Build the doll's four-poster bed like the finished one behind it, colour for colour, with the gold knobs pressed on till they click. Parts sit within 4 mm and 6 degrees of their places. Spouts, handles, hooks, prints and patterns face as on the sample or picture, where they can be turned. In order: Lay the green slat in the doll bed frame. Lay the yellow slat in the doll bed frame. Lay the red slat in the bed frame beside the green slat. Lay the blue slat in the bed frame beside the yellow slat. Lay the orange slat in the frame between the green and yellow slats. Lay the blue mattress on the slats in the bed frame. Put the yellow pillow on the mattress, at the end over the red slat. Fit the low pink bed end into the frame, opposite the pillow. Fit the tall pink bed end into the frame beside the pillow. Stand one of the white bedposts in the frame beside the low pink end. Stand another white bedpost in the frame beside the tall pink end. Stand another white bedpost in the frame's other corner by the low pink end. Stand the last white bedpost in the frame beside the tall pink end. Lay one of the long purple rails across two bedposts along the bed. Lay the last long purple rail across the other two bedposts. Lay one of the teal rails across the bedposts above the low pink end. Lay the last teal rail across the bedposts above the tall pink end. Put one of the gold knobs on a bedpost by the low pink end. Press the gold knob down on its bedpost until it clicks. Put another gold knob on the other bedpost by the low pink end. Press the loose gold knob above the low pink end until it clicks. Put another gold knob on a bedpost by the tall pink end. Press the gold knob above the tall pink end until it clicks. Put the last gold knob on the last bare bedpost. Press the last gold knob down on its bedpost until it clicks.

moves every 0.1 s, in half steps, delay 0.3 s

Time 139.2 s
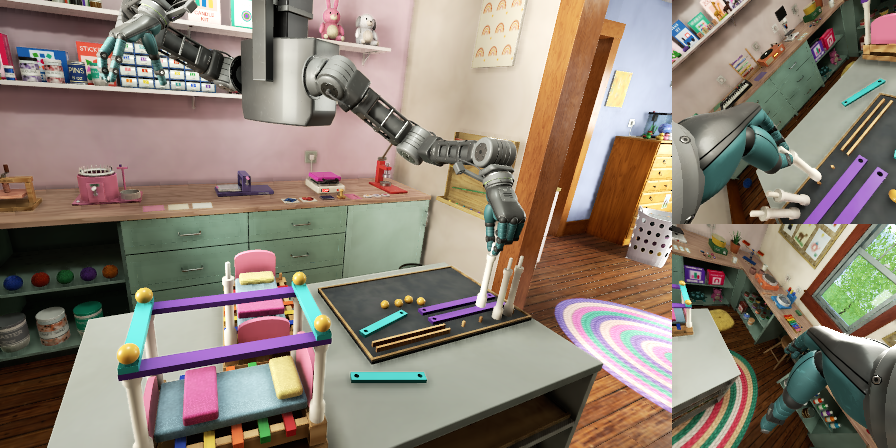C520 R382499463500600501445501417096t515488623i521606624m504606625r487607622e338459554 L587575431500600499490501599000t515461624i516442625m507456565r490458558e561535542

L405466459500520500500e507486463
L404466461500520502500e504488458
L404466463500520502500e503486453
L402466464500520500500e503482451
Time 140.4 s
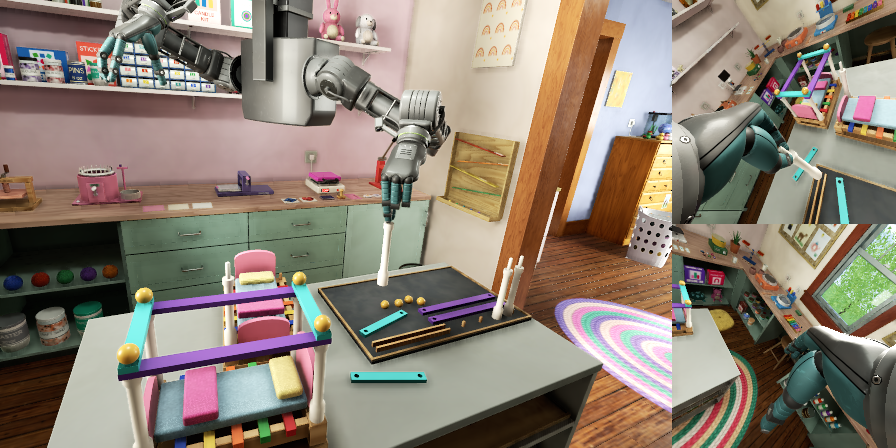C520 R382499463500600501445501417096t515488623i521606624m504606625r487607622e338459554 L523552410500600499536500593000t515461624i516442625m507456565r490458558e563524516

L397476519502522500500
L398476523501522502500
L399476530500522502500
L401478536500522500500e493442459
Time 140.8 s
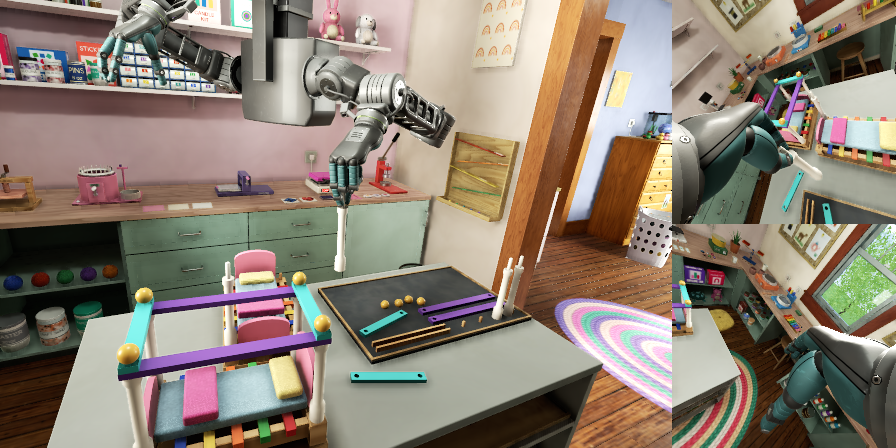C520 R382499463500600501445501417096t515488623i521606624m504606625r487607622e338459554 L499546412501600499552500586000t515461624i516442625m507456565r490458558e563517506

L403480539500520500500e490428456
L404480541500520502500
L404480543501520502500
L404482543502520500500
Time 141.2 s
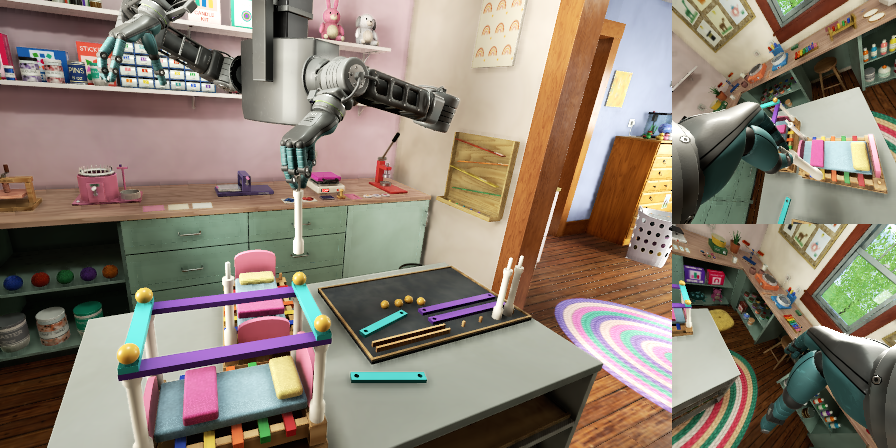C520 R382499463500600501445501417096t515488623i521606624m504606625r487607622e338459554 L477541418501600499565500576000t515461624i516442625m507456565r490458558e561507497

L406488540500520500500
L406502540500520502500e442400458
L415524538501518502500e436430458
L433548530502516500500
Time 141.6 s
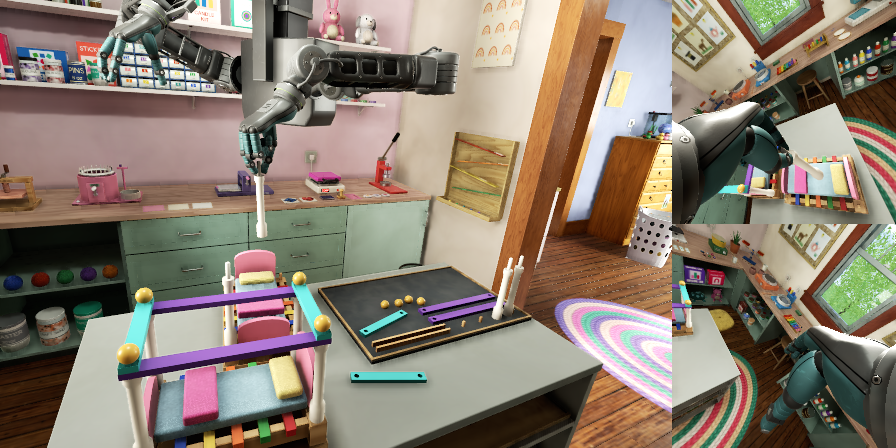C520 R382499463500600501445501417096t515488623i521606624m504606625r487607622e338459554 L456537427501600499576500565000t515461624i516442625m507456565r490458558e555485486

L454572520500510502500
L473590510500506502500
L488592505
L498582501
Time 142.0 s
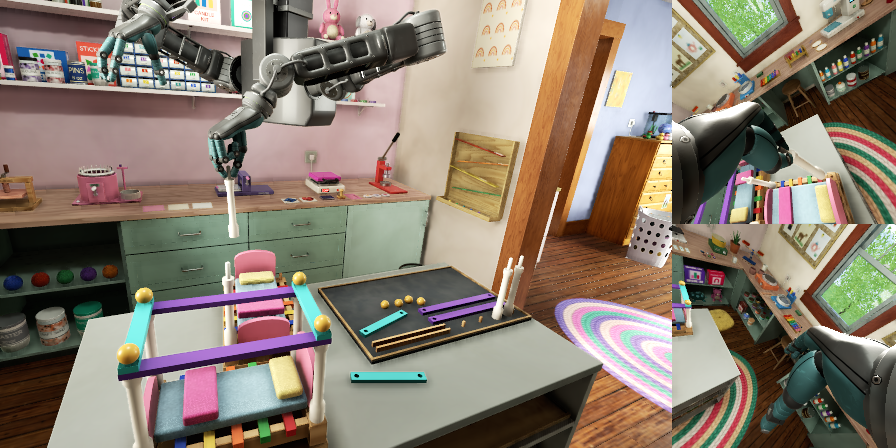C520 R382499463500600501445501417096t515488623i521606624m504606625r487607622e338459554 L439544435501600500584500555000t515461624i516442625m507456565r490458558e542468477

L500562500
L500540500
L500522498e491502494
L502510499e490492498
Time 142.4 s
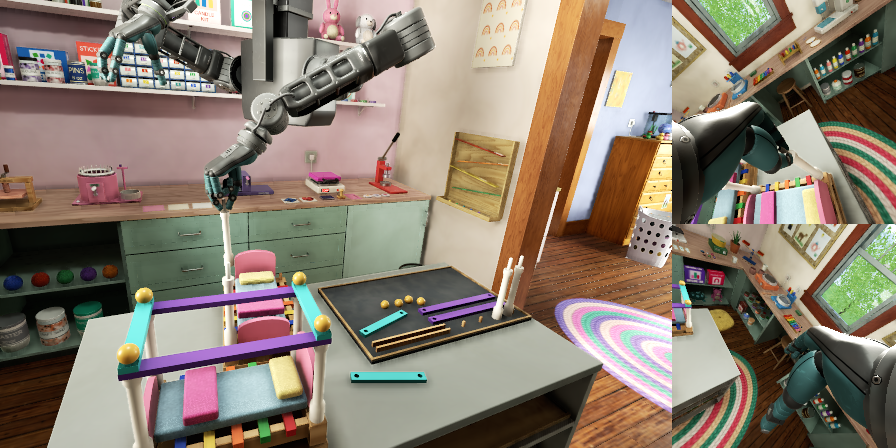C520 R382499463500600501445501417096t515488623i521606624m504606625r487607622e338459554 L436563436500600500585500553000t515461624i516442625m507456565r490458558e533469471

Le496494499
hold
L500500500
hold
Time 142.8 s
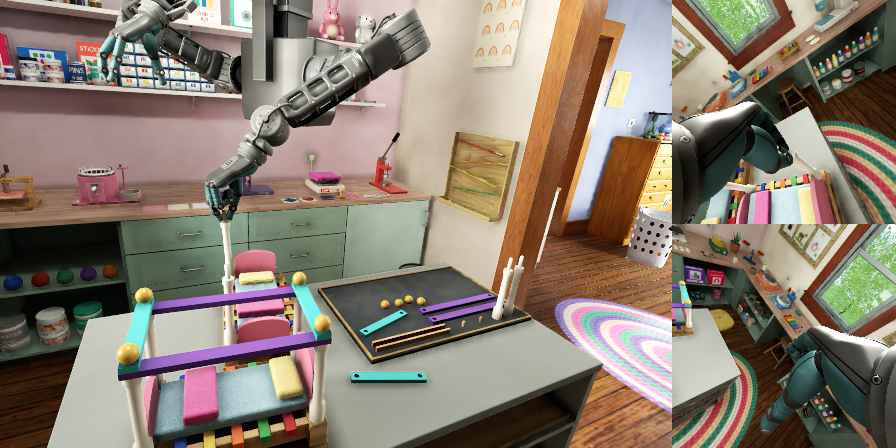C520 R382499463500600501445501417096t515488623i521606624m504606625r487607622e338459554 L436568436500600500585500553000t515461624i516442625m507456565r490458558e530470469

hold
L501502502497500503500
L503502503495500505500
L503502503495500505500e511508505
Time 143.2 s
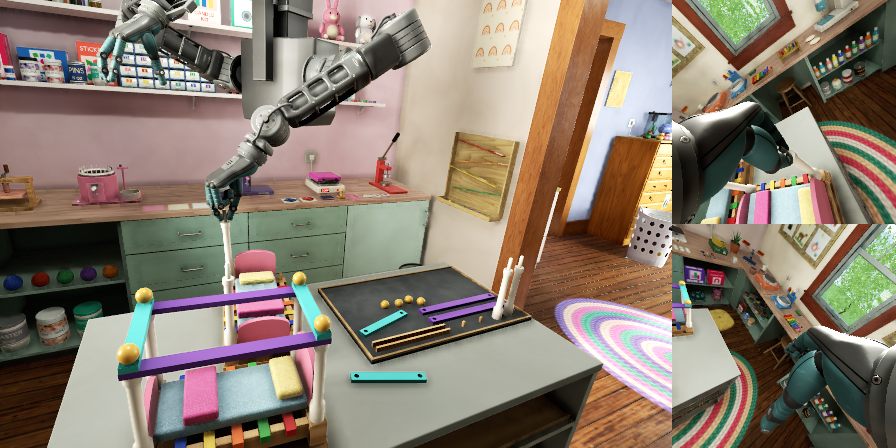C520 R382499463500600501445501417096t515488623i521606624m504606625r487607622e338459554 L436568436500600500585500553000t515461624i516442625m507456565r490458558e530470469

L502500500e501496502
Lt499496499i501504499e496490501
hold
hold
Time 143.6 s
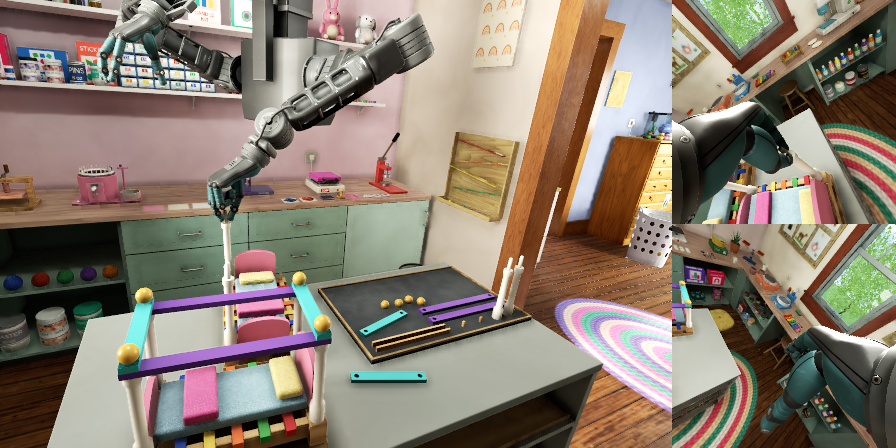C520 R382499463500600501445501417096t515488623i521606624m504606625r487607622e338459554 L437568436497600496584504553000t515461624i516442625m507456565r490458558e532472470

hold
hold
L500502502
hold
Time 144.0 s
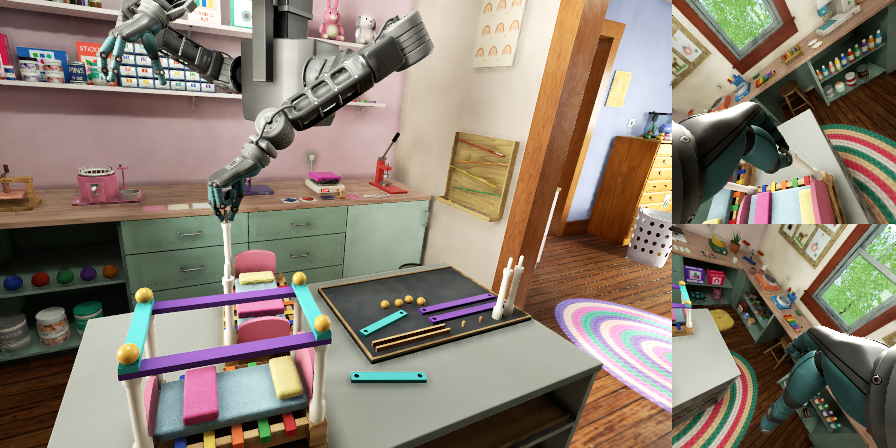C520 R382499463500600501445501417096t515488623i521606624m504606625r487607622e338459554 L437568436497600496584505553000t514461624i516442625m507456565r490458558e532471470

L501504502502500500500
L502508500
L500510500t501496499
L498510500
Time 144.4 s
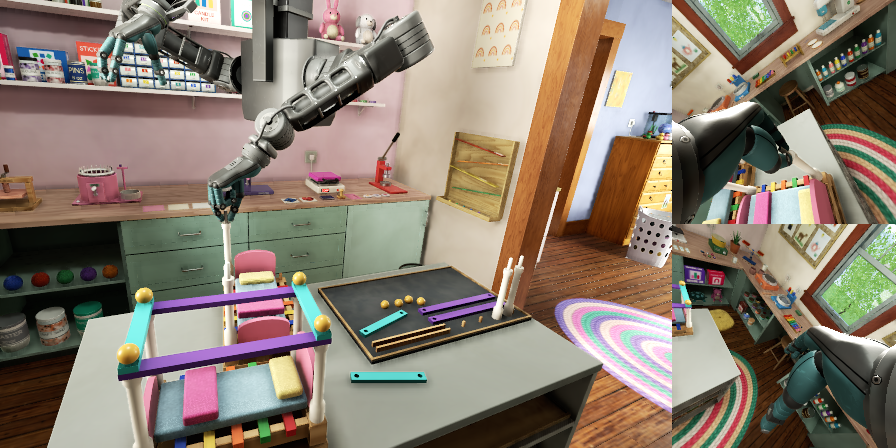C520 R382499463500600501445501417096t515488623i521606624m504606625r487607622e338459554 L437568436497600497584504553000t514461624i516442625m507456565r490458558e532471470

L500510500
L500512500
L500512500
L500512500e493498496
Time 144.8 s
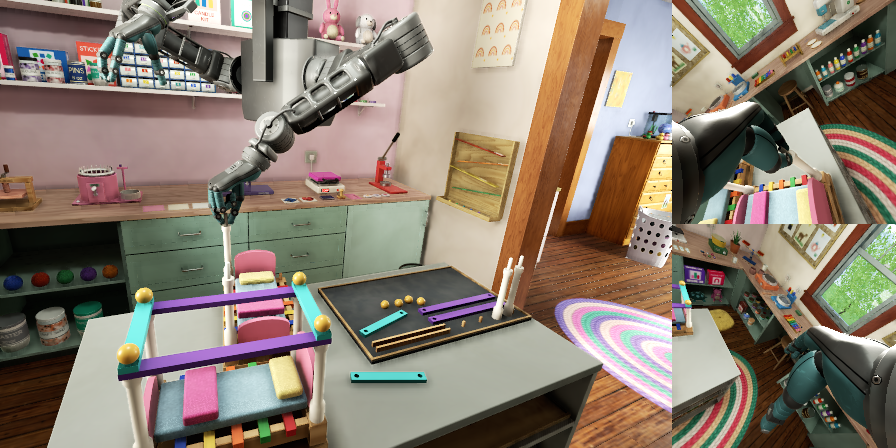C520 R382499463500600501445501417096t515488623i521606624m504606625r487607622e338459554 L437570436497600497584504553000t514461624i516442625m507456565r490458558e531472469

L502514500e491494496
L502514500e491496496
L502516500e495506495
L503516503e499508498
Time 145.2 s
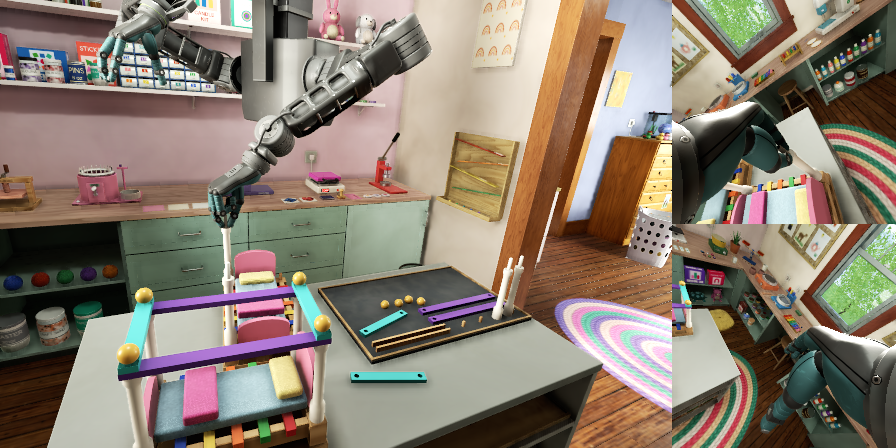C520 R382499463500600501445501417096t515488623i521606624m504606625r487607622e338459554 L436572436497600497585504553000t514460624i516441625m507456565r490458558e530473469

L503516503t502497499i500505499e499510498
L503516503e497508497
L503516503e495502497
L503518505e495502497
